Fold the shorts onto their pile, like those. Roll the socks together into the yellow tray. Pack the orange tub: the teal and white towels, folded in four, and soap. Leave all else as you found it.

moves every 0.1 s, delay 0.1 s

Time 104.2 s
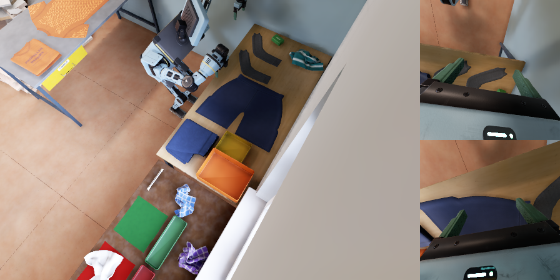C566 R504894561500600500557500582110e449870516 L540875682500600500558500582110e486842732

hold
R495493490499501499500e491489492 L500496489499500499500e501500500
R488482475498502497500e477473481 L500489473498500498500e504485487
R483475465497503496500e468463477 L499485462498500497500
R482473462497504496500e463461479 L499483459498500496500
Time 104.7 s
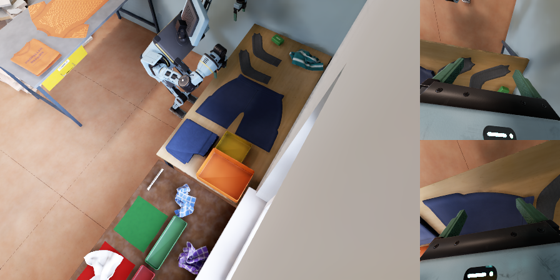C566 R501889554503600497558500581110e444865512 L540872674502600499558500582110e487840730

R483473464497504497500e465469483 L499484460497500496500
R483474465497504497500e470481485 L500485461497500496500
R483474464497504496500 L500485460497500496500
R483473463497504496500 L499484459497500496500e508486478
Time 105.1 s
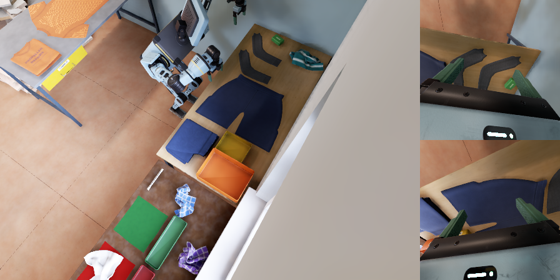C566 R493877538508599492563501577110e429852504 L539865657508600495558499582110e488829719

R483474464496504497500 L499484460497500496500e515493481
R483473464496503497500 L500485461497500497500e517496480
R483474464497503497500 L500485462497500497500e517496479
R483474463497504496500 L500485461497500496500e516496477
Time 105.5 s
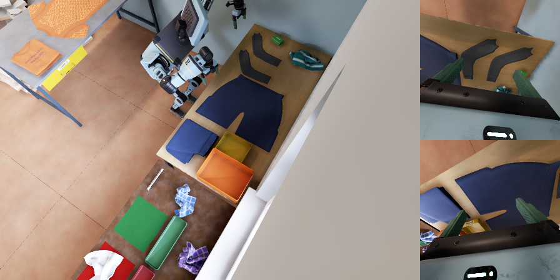C566 R485865522513598487567501574110e418848499 L538858639513599492558500582110e494824709

R483474464496504496500 L499485461497500496500e515496476
R483474464496504496500e476489497 L499485461497500496500e515496474
R483474464496504496500e475486499 L500484461497500496500e514497472
R482474464496504497500e477487500 L499484460497500497500e514498470
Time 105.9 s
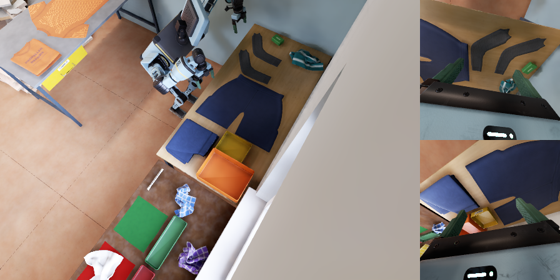C566 R478853505518596481572500570110e408844496 L538851622519597488557499582110e500822698

R482474464497504497500e480488501 L499485461497500497500e513498469
R483473463497504496500e481489502 L500485461497500496500e509497468
R488481473497502497500e487493502 L500489471e504497476
R494492488 L499496487
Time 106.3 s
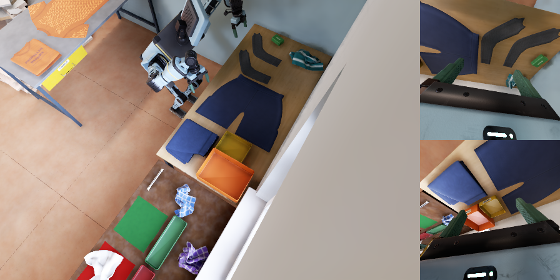C566 R470842490522594475576500565110e398839497 L538844605524596484557500582110e506821684

L500500499499500499500
hold
hold
L500500499
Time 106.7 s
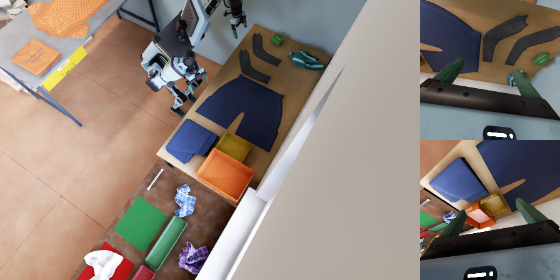C566 R469841488522594474576500565110e397838497 L538844603525595483557500582110e506820681

hold
R501500501
R503502503502501499500
R506503505504501498500
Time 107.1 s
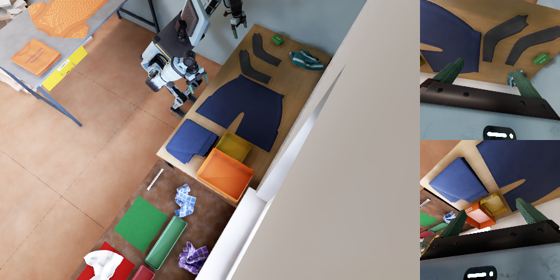C566 R470841489522594474576500565110e397838497 L538844603525595483557500582110e506820681

R508505506505501497500
R510506508507502496500e500502499
R512508511509502495500e500502499
R514508514511503494500e501503498
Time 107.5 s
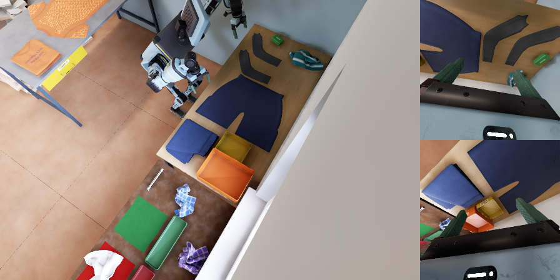C566 R474844492527595483577490563110e398839497 L538844603525595483557500582110e506820681

R516509517513504494500e503507496
R517509519516504494500e504507496
R518509522518505494500e503507496
R519507525520507494500e503507496
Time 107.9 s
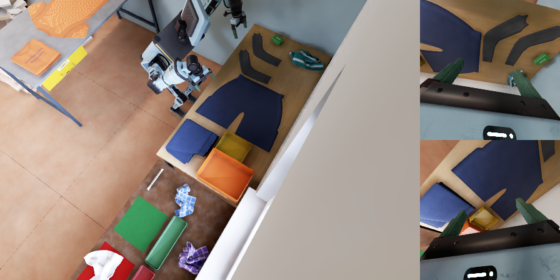C566 R481848500535594501579470554110e399842495 L538844603525595483557500582110e506820681

R520505528524508495500e503508496
R520503529527509496500e504509496
R520500530529510497500e504512495 L500500500
R519497531532511498500e503513494
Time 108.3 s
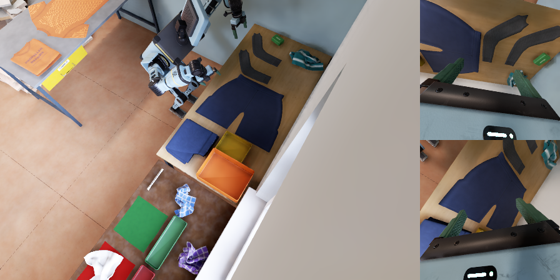C566 R490850512544585530581449527110e401845494 L538844603525595483557500582110e506820681

R518492531534512500500e503511495
R518488529537513503500e503512495
R518484526540513506500e504513495
R519481521543514509500e504513495
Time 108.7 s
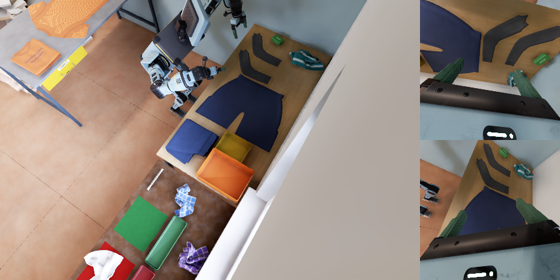C566 R498846525551561561584448482110e402850492 L537844603525595483557500582110e506820681

R519477515546514512500e503516494
R519474508548513514500e503516494
R520474500549513517500e503517494
R521475491551512520500e503516495
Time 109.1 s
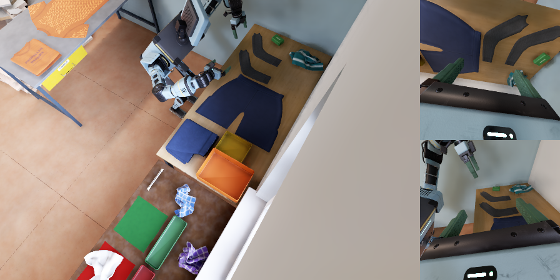C566 R507835531558521579581494442110e404856489 L537844603525595483557500582110e506820681

R523477482554510522500e502517495
R525483473555509524500e503518495
R525488465557508526500e502518495
R527499457558506527500e501518496
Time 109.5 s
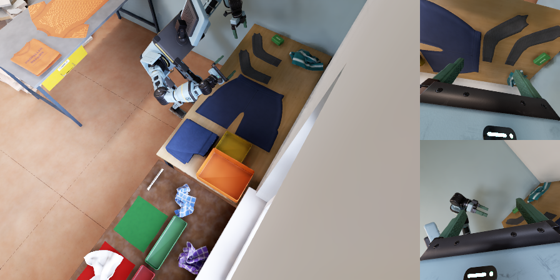C566 R517826522570481569561567457110e405863487 L537844603525595483557500582110e506820681

R527509451559505526500e502518496
R527521448560504527500e501519496
R525532447562504527500e501518496
R523545449562504526500
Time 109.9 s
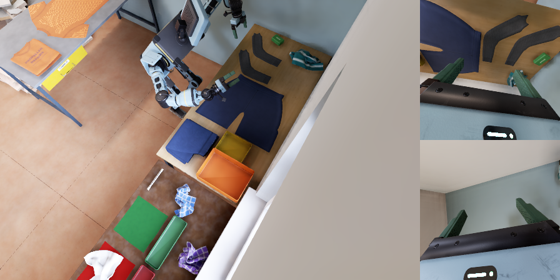C566 R529832500586464535524591533110e406870486 L537844603525595483557500582110e506820681

R521556452562504526500
R517562459561505526500
R514564472555506525500
R511555486545507522500e506510501
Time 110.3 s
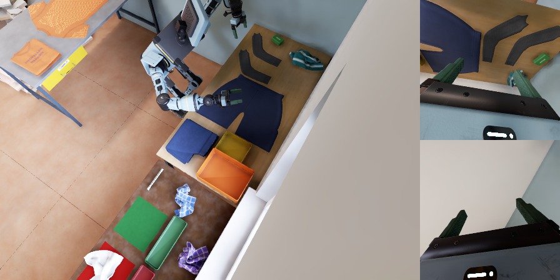C566 R537857480599485502503530595110e406878485 L537844603525595483557500582110e506821681

R509544496536508520500e508505503
R505538501529509520500e509499503
R500533500522510520500e509498503
R497529496515510519500e509498503
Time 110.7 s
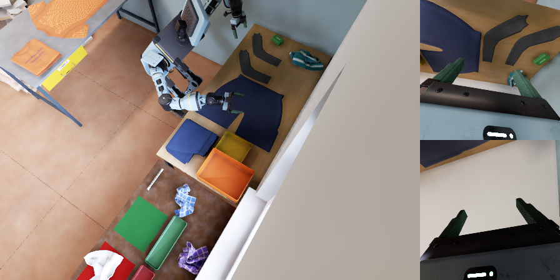C566 R540877478598518489515480597110e409880485 L538844603525595483557500582110e506820681

R494520491508510518500e509493504
R490519489504509519500e507493504
R487515491504508518500e509493504
R485516493504508518500e509494504
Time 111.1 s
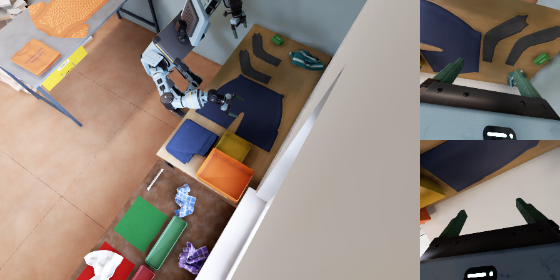C566 R536886475586546480535475590110e413878487 L537844603525595483557500582110e506820681

R485513495503507517500e507495504
R484511497503506516500
R482510498503505515500
R482508500503504515500
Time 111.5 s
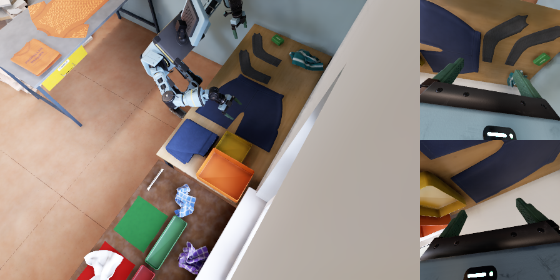C566 R529892473570567475550480585110e416876488 L538844603525595483557500582110e506820681

R483507501503504514500e507496504
R483505502503504513500e507499504
R483506502503503512500 Le500500500
R484503502503502511500
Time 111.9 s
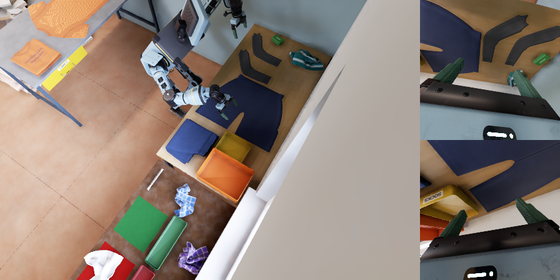C566 R521894474553581475558488581110e418874490 L537843603525595483557500582110e506820682

R485503502502502511500
R487498501501501509500
R487500500501500508500
R488499498500500507500
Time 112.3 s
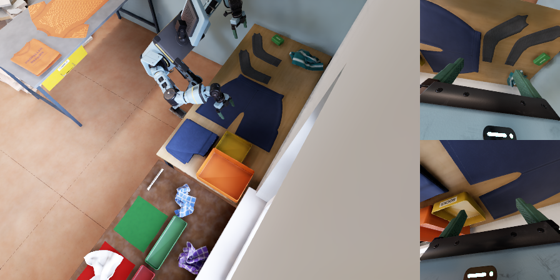C566 R515895474540589476561494579110e420872491 L537844603525595483557500582110e506820681

R491499498500499506500
R493499499500499505500
R495499499500500504500
R497499499500500502500
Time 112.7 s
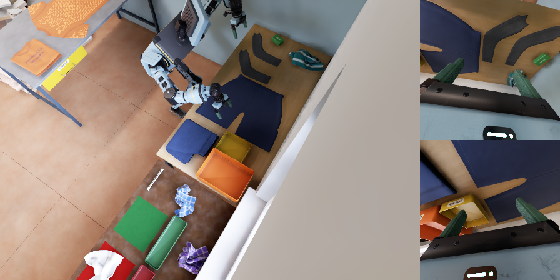C566 R511895473532592476560499580110e420870491 L537844603525595483557500582110e506820681

hold
R499500500
hold
hold
